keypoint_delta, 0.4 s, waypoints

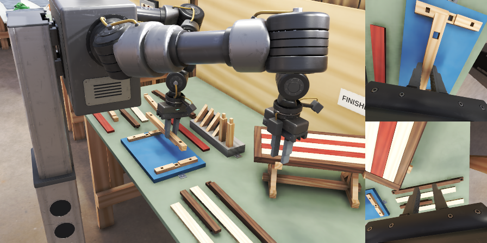R 262 510 798, 0 100 0, 49 0 -87, 28. L -37 636 1133, -11 99 -6, -86 -12 -49, 19. Base. Camera 714, 0 46 89, 100 -1 0

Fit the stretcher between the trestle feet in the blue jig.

R500500500500500500500500500 L490518444514501508481497490 B500500500
